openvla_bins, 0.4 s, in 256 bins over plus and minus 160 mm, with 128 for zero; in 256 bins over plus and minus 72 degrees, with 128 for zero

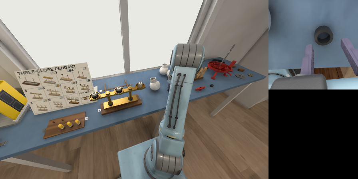R 299 -21 772, 0 72 69, 89 -31 33, 49. Base. Camera 1429, 0 -72 -69

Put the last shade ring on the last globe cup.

128 133 132 128 128 128 172 128 128 128
